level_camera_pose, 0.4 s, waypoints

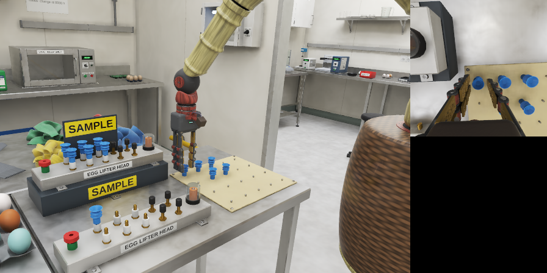R -48 418 992, 1 100 0, 75 0 66, 40. Base. Camera 1319, 1 31 95, 100 -5 0
R488605498501600500575500566040 B500500500

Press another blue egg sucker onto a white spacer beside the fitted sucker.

hold
